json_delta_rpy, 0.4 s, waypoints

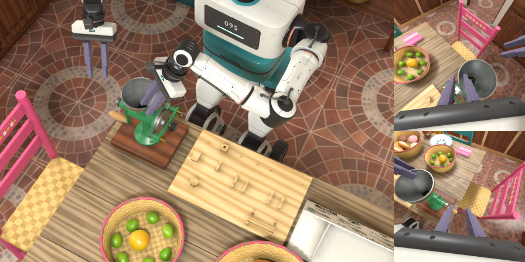R 476 -294 275, 43 25 -87, 43 -90 -4, 38. L 495 -82 283, 36 -34 -87, -50 -86 12, 26. Base. Camera 1127 524 1664, -41 -27 -87, -55 84 -1

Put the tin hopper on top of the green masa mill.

{"right": {"position": {"x": 0.0, "y": 0.0, "z": 0.1}}, "left": {"position": {"x": -26.9, "y": 20.4, "z": 33.3}, "rotation": {"roll": -0.7, "pitch": -1.7, "yaw": 0.0}}}
